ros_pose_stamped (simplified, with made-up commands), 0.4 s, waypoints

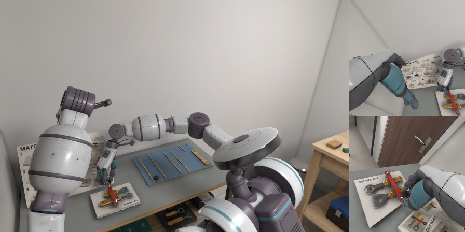R 746 237 91, -2 2 -100, -34 94 3, 20, tips 21 36 153, 33 77 155, 9 76 154. L 659 397 449, 24 -8 -97, -97 -4 -24, 119, tips 22 14 152, 30 -130 154, 6 -130 154. Base. Camera -163 690 884, 64 -65 -40, -70 -71 3
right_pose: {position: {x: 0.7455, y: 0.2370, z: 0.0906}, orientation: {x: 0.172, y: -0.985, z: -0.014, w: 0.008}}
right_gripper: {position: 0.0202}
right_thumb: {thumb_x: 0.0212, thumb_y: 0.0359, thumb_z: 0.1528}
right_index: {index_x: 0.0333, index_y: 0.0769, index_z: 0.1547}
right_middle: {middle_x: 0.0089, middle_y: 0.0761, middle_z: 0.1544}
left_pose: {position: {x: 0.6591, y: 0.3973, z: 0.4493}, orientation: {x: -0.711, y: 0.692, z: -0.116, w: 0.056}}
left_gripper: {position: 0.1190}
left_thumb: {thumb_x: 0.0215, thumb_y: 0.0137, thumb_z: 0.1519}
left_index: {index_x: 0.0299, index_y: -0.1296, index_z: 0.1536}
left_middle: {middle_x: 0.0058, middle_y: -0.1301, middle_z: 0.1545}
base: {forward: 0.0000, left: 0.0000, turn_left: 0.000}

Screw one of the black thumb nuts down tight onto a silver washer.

right_pose: {position: {x: 0.7456, y: 0.2365, z: 0.0865}, orientation: {x: 0.172, y: -0.985, z: -0.014, w: 0.009}}
right_gripper: {position: 0.0054}
right_thumb: {thumb_x: 0.0225, thumb_y: 0.0515, thumb_z: 0.1488}
right_index: {index_x: 0.0323, index_y: 0.0687, index_z: 0.1524}
right_middle: {middle_x: 0.0084, middle_y: 0.0700, middle_z: 0.1517}
left_pose: {position: {x: 0.6592, y: 0.3970, z: 0.4492}, orientation: {x: -0.711, y: 0.692, z: -0.116, w: 0.056}}
base: {forward: -0.0001, left: -0.0002, turn_left: 0.000}
